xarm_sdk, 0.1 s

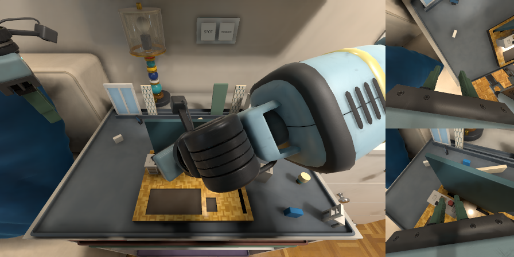R 429 57 100, 51 43 -74, 65 -76 0, 22. L 473 323 196, 1 -1 -100, -68 -74 0, 45. Base. Head 0 45. Camera 223 0 391, 71 0 -71, 0 -100 0
right.set_servo_cartesian([428.6, 57.2, 100.0, -179.8, -42.1, 40.1])
right.set_gripper_position(170)
left.set_servo_cartesian([473.0, 323.2, 195.7, -179.9, -0.9, -42.6])
left.set_gripper_position(351)
base.move(0.0, 0.0, 0.0)
head.move(0.0, 45.1)

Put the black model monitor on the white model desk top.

right.set_servo_cartesian([428.6, 57.3, 142.3, -179.7, -42.0, 39.9])
right.set_gripper_position(174)
left.set_servo_cartesian([472.7, 323.2, 195.6, -179.9, -0.9, -42.6])
